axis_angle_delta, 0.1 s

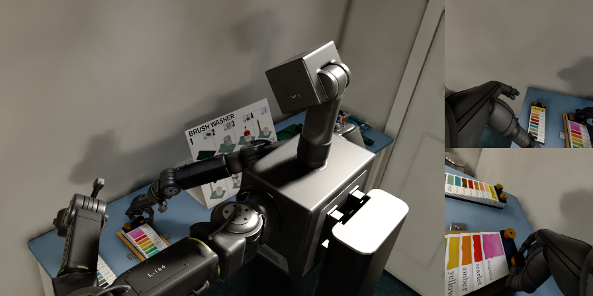R 600 15 41, 0 0 -100, 82 57 0, 15, tips 15 20 91, 15 58 91, 5 38 58, -8 33 54, -18 33 48. L 461 303 331, 17 -56 -81, -84 -51 18, 81, tips 12 11 103, 20 -89 104, 5 -90 106, -8 -34 55, -18 -33 50. Base. Camera -281 721 1157, 51 -64 -58, -74 -66 8

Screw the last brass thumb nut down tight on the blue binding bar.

right position: 0.0 0.0 0.0; gripper: 1.7; thumb: 0.0 -0.1 0.0; index: 0.0 0.1 0.0; middle: 0.0 -0.1 0.4; ring: 0.0 0.0 0.2; little: 0.0 0.0 0.1
left position: 0.0 0.0 0.0; thumb: 0.0 -0.1 0.0; index: 0.0 0.0 0.0; middle: 0.0 0.0 0.0; ring: 0.0 0.0 0.0; little: 0.0 0.0 0.0
base: 0.0 0.0 0.0
